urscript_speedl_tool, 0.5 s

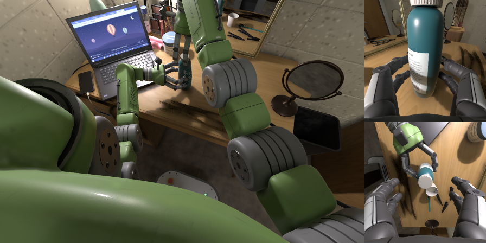R 15 424 499, 0 100 -1, 33 1 95, 108, tips 19 -61 147, 18 63 147, -18 63 147, -18 -62 147. L 10 562 498, 98 18 12, 12 -1 -99, 55, tips 19 34 146, 18 -37 147, -18 -39 147, -18 36 146. Camera 642, 0 90 43, 100 0 0

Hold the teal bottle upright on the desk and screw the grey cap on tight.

speedl(in_tool([-0.113, 0.008, 0.039, 0.00, 0.00, -0.02]), a=5) # right
rq_move(95) # right
set_thumb([0.000, 0.019, -0.001]) # right
set_index([0.000, -0.032, -0.004]) # right
set_middle([0.000, -0.034, -0.004]) # right
set_ring([0.000, 0.035, -0.007]) # right
speedl(in_tool([0.007, 0.003, -0.055, 0.00, -0.03, 0.00]), a=5) # left
rq_move(80) # left
set_thumb([0.000, 0.042, -0.001]) # left
set_index([0.000, -0.036, -0.002]) # left
set_middle([0.000, -0.038, -0.002]) # left
set_ring([0.000, 0.039, 0.001]) # left
